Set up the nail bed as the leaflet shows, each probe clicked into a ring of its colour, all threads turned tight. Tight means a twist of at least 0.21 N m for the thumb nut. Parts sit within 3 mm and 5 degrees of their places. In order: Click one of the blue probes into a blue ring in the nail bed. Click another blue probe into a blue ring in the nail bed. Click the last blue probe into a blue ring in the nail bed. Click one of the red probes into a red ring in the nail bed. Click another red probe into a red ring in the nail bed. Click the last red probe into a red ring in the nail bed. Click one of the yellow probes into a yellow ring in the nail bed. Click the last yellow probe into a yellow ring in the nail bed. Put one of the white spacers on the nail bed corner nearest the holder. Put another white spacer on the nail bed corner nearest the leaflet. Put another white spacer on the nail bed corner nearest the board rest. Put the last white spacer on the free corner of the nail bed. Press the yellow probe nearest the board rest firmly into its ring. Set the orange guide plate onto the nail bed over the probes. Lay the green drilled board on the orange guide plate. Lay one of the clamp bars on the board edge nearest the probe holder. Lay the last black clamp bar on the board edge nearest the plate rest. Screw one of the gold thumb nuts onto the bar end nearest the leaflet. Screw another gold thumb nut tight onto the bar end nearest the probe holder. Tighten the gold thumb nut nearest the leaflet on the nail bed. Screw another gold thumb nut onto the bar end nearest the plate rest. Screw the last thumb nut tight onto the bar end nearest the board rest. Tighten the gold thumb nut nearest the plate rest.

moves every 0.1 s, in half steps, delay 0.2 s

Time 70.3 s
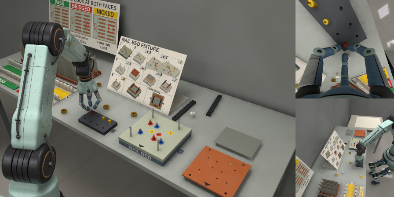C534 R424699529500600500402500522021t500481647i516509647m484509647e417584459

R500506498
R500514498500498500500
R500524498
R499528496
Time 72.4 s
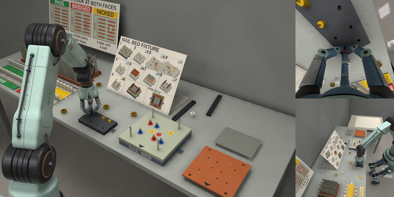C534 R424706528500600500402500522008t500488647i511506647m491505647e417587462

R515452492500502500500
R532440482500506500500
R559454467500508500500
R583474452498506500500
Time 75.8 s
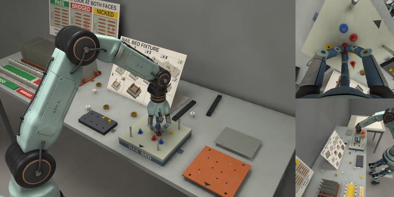C534 R504698482500600498410501544006t500489646i510506646m491505646e446584443

R498524500
R498526500
R500528500i480489487m520488486
R500520500
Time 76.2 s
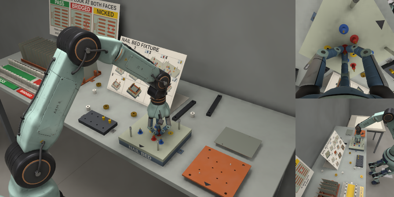C534 R504700482500600498410501544006t500489646i510505645m491505646e447585444

R498512500
R500504500
R500496500
R500496500
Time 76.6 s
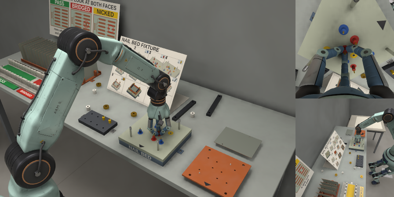C534 R504701482500600498410501544006t500489646i511505645m492505645e447585444

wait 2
Rt500508496i489494494m511494494
Rt500500499i499500500m501500500
Rt500498500i502501500m498501500
R500500500t500496500i503502500m497502500
Rt500496500i504502499m496502499
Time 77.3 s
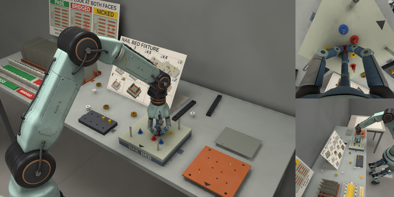C534 R504700482500600498410501544008t500488646i512506646m491505647e447585444

hold
Rt500498500i501501500m496502500
Rt500498501i501501501
R500494500
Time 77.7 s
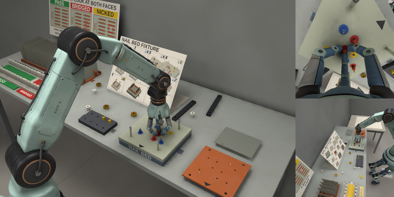C534 R504700482500600498410501544017t500484646i515508646m487507646e447585444

R500486500t500499500
R498470500
R496448501
R476448513
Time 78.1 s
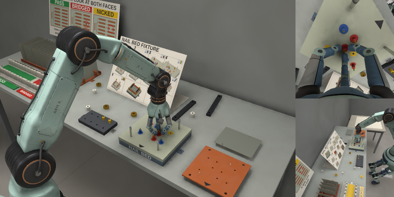C534 R504698482500600498410501544020t500482647i516509647m485509646e446584444

R442470529500498500500
R418490542
R412502545
R412508545
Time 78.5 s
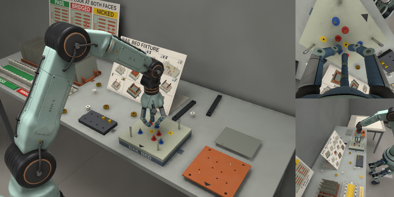C534 R496690486500600498410501543020t500482646i516509647m485509646e440580441

R412510545502498500500
R410510545
R412510543
R412512545502500502500
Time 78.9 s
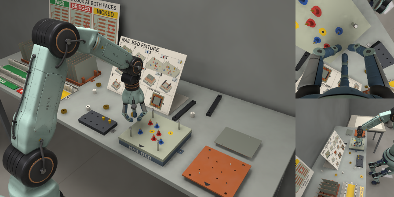C534 R476691496501600498409501542020t500482646i516509647m485509646e432578443

R412512545502498502500
R416512542502498502500
R425514537
R448518526
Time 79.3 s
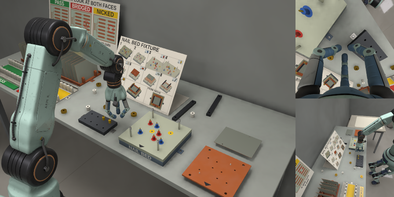C534 R457694506500600499409501541020t500482646i516509647m485509646e426577445

R478524513
R496522503
hold
hold
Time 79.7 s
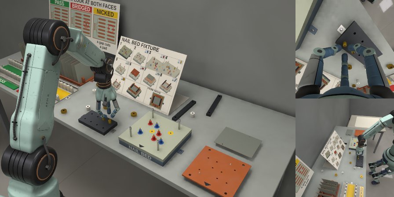C534 R448698511500600499409500541020t500482646i516509647m485509646e424579449

hold
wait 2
R500508498
R498516498502498500500
R498524498
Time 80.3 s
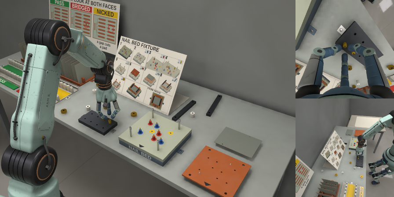C534 R448699511500600499409500541020t500482646i516509647m485509646e424579450

R500526500
R500524500500500498500
R500518500
hold
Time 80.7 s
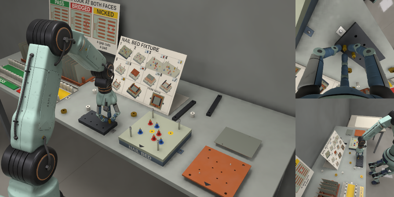C534 R448703510499600500409500541020t500482646i516509647m485509646e425581451

R500502498
hold
hold
Rt500504500i495498500m504498500
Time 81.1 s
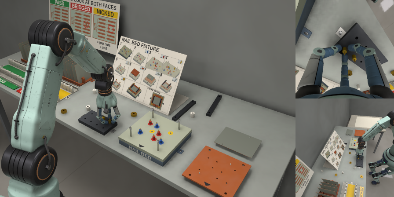C534 R448706510500600500409500541020t500482646i516509647m485509646e425581453

hold
Rt500504500i495498500
Rt500504500i495497500m504498500
Rt500504500i495497500m504498500
Rt500505500i497498499
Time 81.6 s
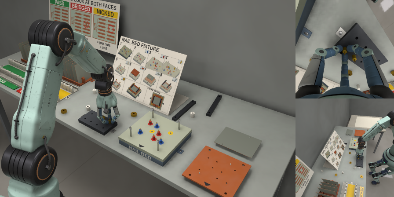C534 R448706510500600500409500541012t500486646i512507647m488507646e425581453

Rt500503498i495497496m504498497
Rt500507496i490494493m509495494
R500500500t500510494i485491491m513492491
R500488500i487492492
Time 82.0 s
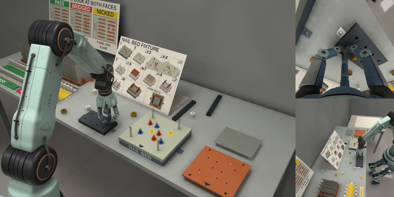C534 R448705510500600500409500541009t500488647i510506647m489506647e425581452

R502476500m512493493
R517462492
R536456482500498500500
R562466471500496500500
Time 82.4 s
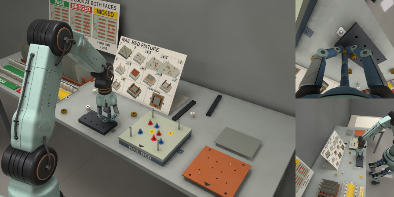C534 R448703510500600500409500541007t500488646i509506646m490506646e425580451

R581478462500494500500
R592484457
R592488457500496500500
R592490457498496500500
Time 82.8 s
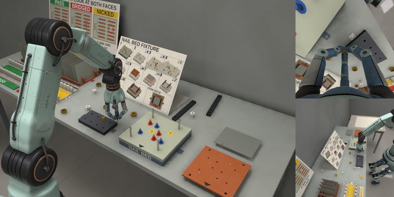C534 R460696504500600501408500538007t500488646i509506646m490506646e427578445

R590490459498496500500
R592488457500496498500
R586490460500496498500
R569498466498496500500
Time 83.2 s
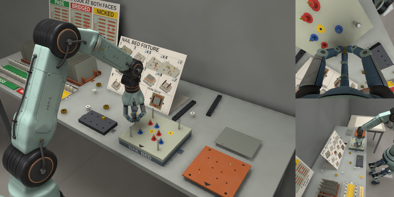C534 R481693495499600500406499535007t500488646i509506646m490506646e434578443

R549506478498496500500
R526514489
R509518495
R500514500
